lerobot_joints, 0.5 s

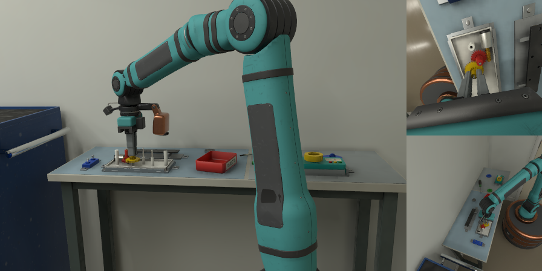R joints -48 4 107 0 70 142, 470 461 59, 0 0 -100, 100 -6 0, 12. Camera -713 104 379, 97 10 -22, 10 -99 -2
{"j1.pos": -48.4, "j2.pos": 3.6, "j3.pos": 106.5, "j4.pos": 0.1, "j5.pos": 69.6, "j6.pos": 142.0, "grip.pos": 11}

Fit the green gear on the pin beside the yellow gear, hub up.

{"j1.pos": -48.0, "j2.pos": 2.9, "j3.pos": 105.6, "j4.pos": 0.1, "j5.pos": 71.3, "j6.pos": 141.7, "grip.pos": 29}
